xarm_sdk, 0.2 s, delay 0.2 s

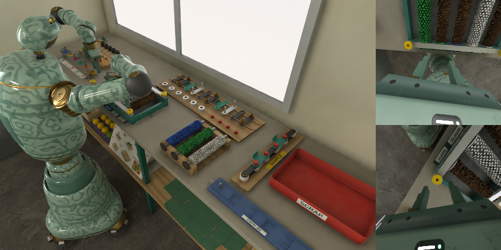R 354 -202 131, -1 1 -100, 65 76 0, 48. L 352 79 205, -1 -1 -100, -15 -99 1, 48. Base. Camera -142 -1180 888, 51 56 -66, 73 -68 -2
right.set_servo_cartesian([354.4, -202.1, 130.7, 179.8, -0.6, 139.4])
right.set_gripper_position(368)
left.set_servo_cartesian([352.4, 78.6, 204.6, 179.7, 0.3, -8.7])
left.set_gripper_position(368)
base.move(0.0, 0.0, 0.0)

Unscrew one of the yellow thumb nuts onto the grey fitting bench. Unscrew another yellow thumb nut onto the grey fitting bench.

right.set_servo_cartesian([354.3, -201.8, 130.6, 180.1, -0.6, 139.4])
left.set_servo_cartesian([355.7, 164.1, 152.6, 179.9, 0.4, -16.8])
base.move(-0.1, 0.0, 0.0)
